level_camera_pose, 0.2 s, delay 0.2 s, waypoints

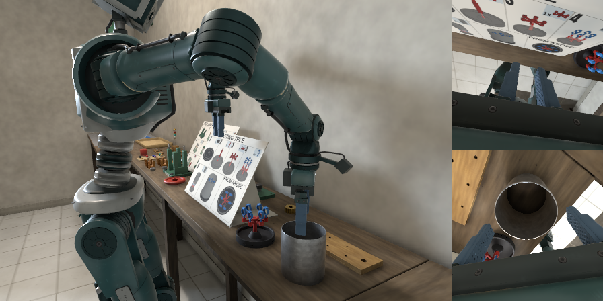R 169 285 642, 0 100 0, -31 0 -95, 110. L -30 138 1053, 1 100 0, 47 -1 -88, 25. Base. Camera 425, 0 19 98, 100 2 0
R542571411500600500469500405110 L493535513501600500547499412025 B500500500

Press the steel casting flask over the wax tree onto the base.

R543579411500600500468500405110 L493534513500600500547500412025 B499500500
